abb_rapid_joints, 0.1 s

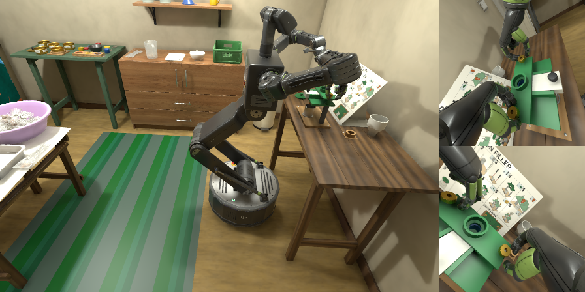R joints 130 40 -106 134 83 -74 84, 374 -102 982, -1 -2 -100, 98 17 -1, 25, tips 16 31 123, 15 75 125, 5 67 124, -10 41 63, -21 40 57. L joints 114 53 -93 128 98 -60 22, 372 86 985, 1 2 -100, -57 82 1, 31, tips 14 -24 124, 24 -69 125, 6 -69 125, -10 -41 60, -22 -40 55. Torso joints 308. Base. Camera -154 -1244 1476, -3 80 -60, 100 6 3
T_ROB_R: MoveAbsJ [130.3,40.4,-105.5,133.5,83.2,-73.7,84.5], vmax, fine, tool0;
T_ROB_R: g_MoveTo 25.0;
T_ROB_R: Set_thumb [16.3,31.2,123.1];
T_ROB_R: Set_index [14.9,75.3,124.6];
T_ROB_R: Set_middle [4.6,67.2,124.2];
T_ROB_R: Set_ring [-9.8,40.5,62.6];
T_ROB_R: Set_little [-21.5,39.9,56.9];
T_ROB_L: MoveAbsJ [114.4,53.4,-92.8,127.5,97.7,-59.9,22.3], vmax, fine, tool0;
T_ROB_L: g_MoveTo 30.6;
T_ROB_L: Set_thumb [14.4,-23.7,124.3];
T_ROB_L: Set_index [23.8,-69.4,125.4];
T_ROB_L: Set_middle [5.9,-69.3,125.0];
T_ROB_L: Set_ring [-9.5,-41.2,60.5];
T_ROB_L: Set_little [-21.6,-39.6,54.5];
Set_torso [308.2];
Set_base [0.0,0.0,0.0];

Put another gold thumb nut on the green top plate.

T_ROB_R: MoveAbsJ [126.5,46.0,-103.8,131.7,87.4,-60.3,55.8], vmax, fine, tool0;
T_ROB_R: g_MoveTo 21.5;
T_ROB_R: Set_thumb [15.6,29.3,123.1];
T_ROB_R: Set_index [22.9,71.9,124.9];
T_ROB_R: Set_middle [5.5,67.8,124.5];
T_ROB_R: Set_ring [-9.8,40.4,61.5];
T_ROB_R: Set_little [-20.8,39.8,55.7];
T_ROB_L: MoveAbsJ [119.9,51.2,-96.2,133.3,86.1,-66.1,53.8], vmax, fine, tool0;
T_ROB_L: g_MoveTo 31.0;
T_ROB_L: Set_thumb [14.7,-24.6,124.2];
T_ROB_L: Set_index [23.8,-70.0,125.4];
T_ROB_L: Set_middle [5.8,-69.4,125.0];
T_ROB_L: Set_ring [-9.6,-41.1,62.6];
T_ROB_L: Set_little [-21.1,-39.2,56.5];
Set_base [0.3,-0.2,0.1];
